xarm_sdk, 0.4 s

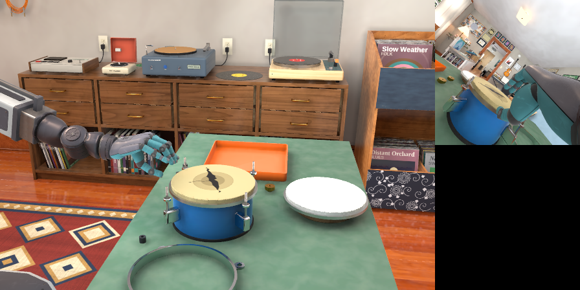R 649 -373 142, 68 -30 -67, 62 -27 74, 44, tips 15 18 122, 21 77 123, 4 77 123, -13 77 119, -27 79 107. Base. Camera 504 -1436 592, 24 91 -35, 97 -25 0
arm.set_servo_cartesian([648.7, -373.4, 142.3, 132.3, 0.1, 66.4])
arm.set_gripper_position(400)
arm.move_thumb(14.7, 18.1, 121.8)
arm.move_index(21.2, 77.0, 123.0)
arm.move_middle(4.1, 77.0, 123.2)
arm.move_ring(-12.7, 77.5, 119.4)
arm.move_little(-27.3, 79.0, 107.0)
base.move(0.0, 0.0, 0.0)

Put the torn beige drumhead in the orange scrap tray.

arm.set_servo_cartesian([651.9, -373.8, 125.5, 132.4, 0.1, 66.4])
arm.set_gripper_position(399)
arm.move_thumb(14.8, 17.9, 121.8)
arm.move_index(21.2, 76.4, 123.0)
arm.move_middle(4.1, 76.2, 123.1)
arm.move_ring(-12.7, 76.8, 119.4)
arm.move_little(-27.4, 78.4, 106.8)
base.move(-0.1, 0.1, 0.0)
